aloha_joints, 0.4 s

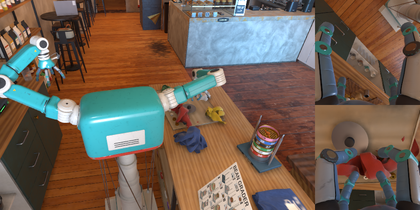R joints 66 105 -87 97 -75 67 49, 348 -593 159, 0 0 -100, -69 72 1, 50, tips 0 -32 123, 32 0 123, 0 31 123, -32 0 123. L joints 103 92 -61 108 -57 115 -42, 333 374 462, 0 0 -100, 0 -100 0, 126, tips 0 73 123, 73 0 123, 0 -73 123, -73 0 123. Torso joints 537. Base. Camera -886 56 1073, 78 -22 -59, -26 -97 2
[1.791, 1.606, -1.068, 1.881, -0.998, 2.005, -0.739, 1.00, 0.000, 0.073, 0.123, 0.073, 0.000, 0.123, 0.000, -0.073, 0.123, -0.073, 0.000, 0.123, 1.144, 1.826, -1.520, 1.693, -1.312, 1.163, 0.859, 0.39, 0.000, -0.032, 0.123, 0.032, 0.000, 0.123, 0.000, 0.031, 0.123, -0.032, 0.000, 0.123, 0.537, 0.000, 0.000, 0.000]

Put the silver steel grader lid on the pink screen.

[1.791, 1.607, -1.068, 1.881, -0.997, 2.006, -0.738, 1.00, 0.000, 0.073, 0.123, 0.073, 0.000, 0.123, 0.000, -0.073, 0.123, -0.073, 0.000, 0.123, 1.102, 1.620, -1.529, 1.538, -1.351, 1.100, 0.902, 0.39, 0.000, -0.032, 0.123, 0.032, 0.000, 0.123, 0.000, 0.031, 0.123, -0.031, 0.000, 0.123, 0.537, 0.000, 0.000, 0.000]
